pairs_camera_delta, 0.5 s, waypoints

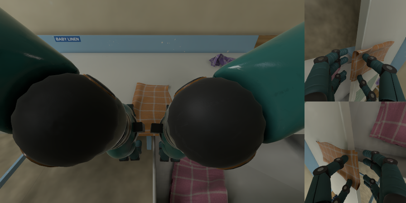R 37 79 342, -5 27 96, -6 96 -27, 35, tips 0 -26 145, 12 26 146, -12 26 146. L -46 77 338, 8 27 96, -6 -96 27, 34, tips 0 26 146, 12 -25 147, -12 -25 147. Base. Head 0 34. Camera 1058, 0 -83 -56

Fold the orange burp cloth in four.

R: position x=+0 y=+2 z=+6 grip=+1 thumb thumb_x=+0 thumb_y=-1 thumb_z=+0 index index_x=+0 index_y=+0 index_z=+0 middle middle_x=+0 middle_y=-1 middle_z=+0 | L: position x=+1 y=+3 z=+6 rotation rx=+0.0 ry=+0.3 rz=-0.4 grip=+1 thumb thumb_x=+0 thumb_y=+0 thumb_z=+0 index index_x=+0 index_y=+0 index_z=+0 middle middle_x=+0 middle_y=+0 middle_z=+0 | base forward=+0 left=+0 turn_left=+0.0 | head pan=+0.0 tilt=-0.1
